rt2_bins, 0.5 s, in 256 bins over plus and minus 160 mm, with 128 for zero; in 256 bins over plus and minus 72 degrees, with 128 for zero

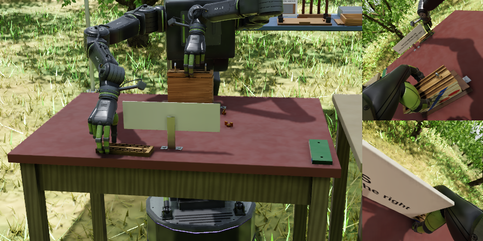R 685 -355 21, 0 1 -100, 95 -31 0, 69, tips 15 5 124, 24 88 126, 6 89 126, -10 41 66, -22 39 59. L 274 -62 143, -3 -1 -100, -97 24 3, 50, tips 15 -14 124, 23 -79 125, 6 -79 125, -10 -43 56, -22 -42 51. Base. Camera 2215 -238 616, -94 7 -32, 8 100 -2

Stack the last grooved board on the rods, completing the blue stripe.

0 127 128 124 128 128 128 78 128 131 128 128 126 128 128 126 128 128 128 128 128 128 128 128 128 125 128 128 128 160 128 131 129 128 127 128 128 128 128 128 128 128 128 128 128 128 128 128
